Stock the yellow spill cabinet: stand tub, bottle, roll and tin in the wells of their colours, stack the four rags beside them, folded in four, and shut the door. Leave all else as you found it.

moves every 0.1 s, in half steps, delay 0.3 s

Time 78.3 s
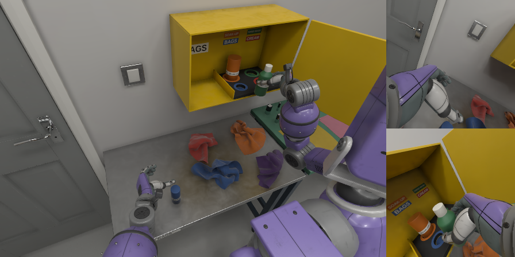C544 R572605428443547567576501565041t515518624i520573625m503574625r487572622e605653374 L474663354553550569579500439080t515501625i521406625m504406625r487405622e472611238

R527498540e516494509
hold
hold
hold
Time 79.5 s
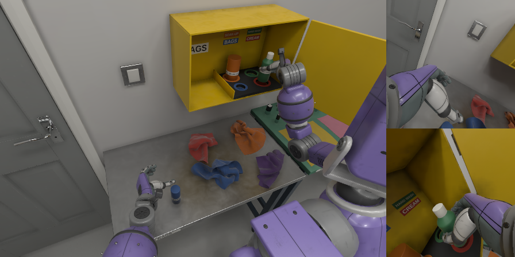C544 R580605455453547574584500554041t514517624i520572625m504574625r487572622e610648379 L474663354553550569579500439080t515501625i521406625m504406625r487405622e472611238

R486502543e507472514
R486504536
R488504532
R489504527
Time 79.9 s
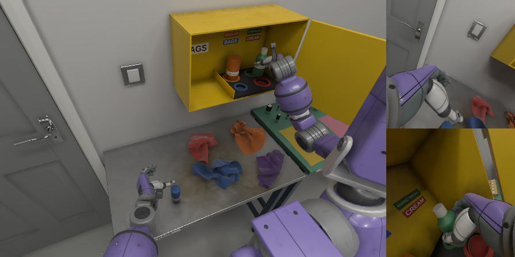C544 R576606468453547575585500553041t514517624i520572625m504574625r487572622e616639385 L475663354553550569579500439080t515501625i521406625m504406625r487405622e472611238

R492506520
R493508514
R497508507
R499508503t502527494m501492498
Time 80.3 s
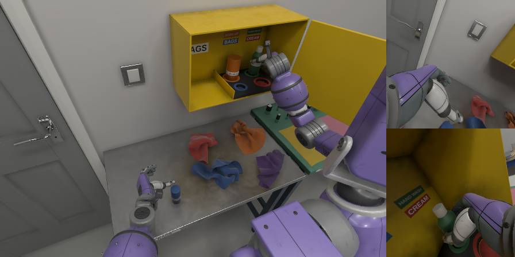C544 R574607474453547575584500554041t514517624i521572625m504574625r487572622e614637386 L475663354553550569579500439080t515501625i521406625m504406625r487405622e472611238

hold
R500502500
R500500500
hold
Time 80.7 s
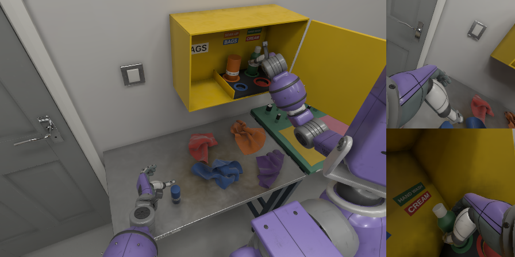C544 R573609476453547575584500554041t514517624i521572625m504574625r487572622e614638385 L475663354553550569579500439080t515501625i521406625m504406625r487405622e472611238

hold
R502500499
R504502499
hold
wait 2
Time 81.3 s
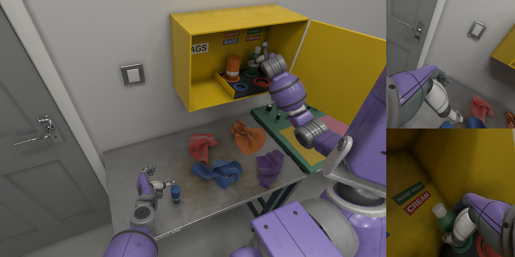C544 R574610476453547575584500554041t514517624i521572625m504574625r487572622e614638385 L475663354553550569579500439080t515501625i521406625m504406625r487405622e472611238

R502498499
R504498499
hold
R502500499
Rt503527494
hold
